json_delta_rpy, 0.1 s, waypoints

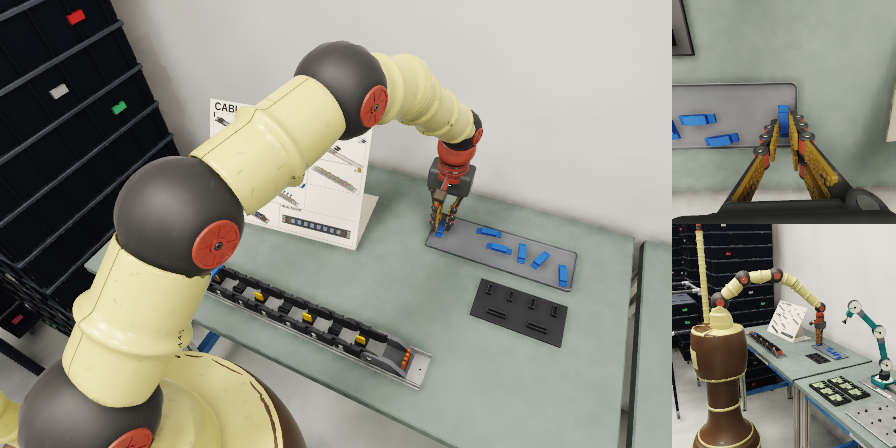R 741 -186 28, 0 1 -100, -2 100 1, 15. Base. Camera 37 -313 824, 56 35 -75, 45 -89 -8

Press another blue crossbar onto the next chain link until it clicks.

{"arm": {"position": {"x": 0.1, "y": -0.2, "z": 0.2}, "rotation": {"roll": -0.2, "pitch": -0.1, "yaw": 0.0}, "grip": 0.05}}
